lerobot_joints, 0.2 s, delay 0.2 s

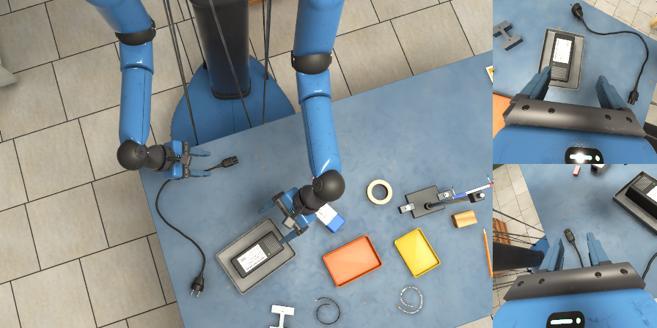R joints 3 -14 109 44 -94 93, 354 -75 142, 2 70 -72, 100 -4 0, 45. L joints 2 3 93 35 -77 117, 533 103 145, 33 -55 -76, -86 -51 0, 86. Torso joints 830. Base. Camera 576 35 1339, -18 0 -98, 7 100 -1
{"right_j1.pos": 3.1, "right_j2.pos": -13.9, "right_j3.pos": 108.6, "right_j4.pos": 44.3, "right_j5.pos": -94.1, "right_j6.pos": 92.6, "right_grip.pos": 48, "left_j1.pos": 1.6, "left_j2.pos": 3.5, "left_j3.pos": 93.4, "left_j4.pos": 35.2, "left_j5.pos": -77.2, "left_j6.pos": 117.3, "left_grip.pos": 92, "t1.pos": 830.3, "forward.pos": 0.0, "left.pos": 0.0, "turn_left.pos": 0.0}

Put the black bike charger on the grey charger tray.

{"done": true}
